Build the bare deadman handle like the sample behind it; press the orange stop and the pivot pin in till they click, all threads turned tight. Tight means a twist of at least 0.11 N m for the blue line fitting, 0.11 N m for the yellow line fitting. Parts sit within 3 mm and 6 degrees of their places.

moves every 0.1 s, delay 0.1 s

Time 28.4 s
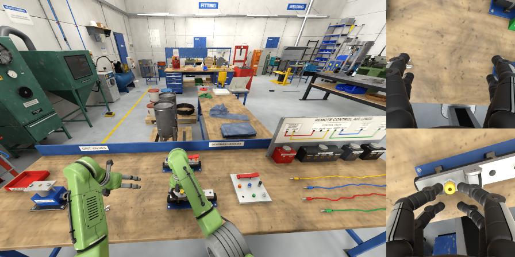C532 R484660343500600500598500482021t518481647i518518646m482519646r482481647e523622281 L414645344507592538598485516126t518574647i518426647m482426647r482574647e437630262

Rt500503500i500498500m500498500r500503500
Rt500505500i500496500m500496500r500505500
Rt500505500
R501499499t500501500i500499500m500499500r500501500
Rt500506497i500491496m500492497r500509496
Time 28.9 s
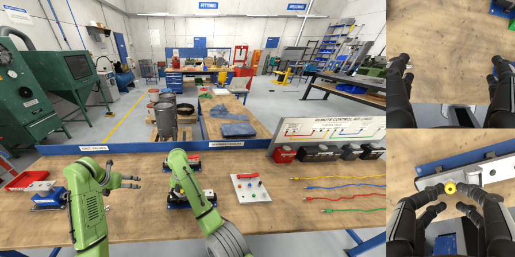C532 R484660343500600500598500481016t518484647i518516647m482516646r482485647e523622281 L415645344507592538598485516126t518574647i518426647m482426647r482574647e437630262

Rt500512494i500482492m500484493r500517492
Rt500516492i500477489m500479490r500521489
R501499499500501500500m500485493r500515493
R500498499500505500500t500516493i500477490m500486494
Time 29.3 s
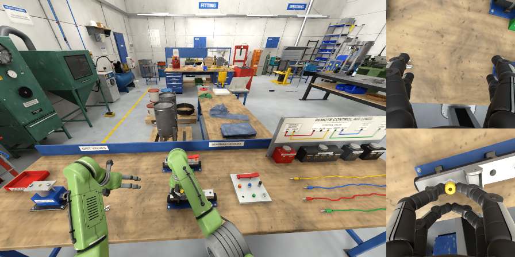C532 R484660343500600500598500481012t518486646i518514646m482507643r482495642e523622281 L415645344507592538598485516126t518574647i518426647m482426647r482574647e437630262

R498498500500523500500
R495498501500542501500m500486493
R494499503500553500500
R495499504501555500500t500514495i500482492m500491496r500510496
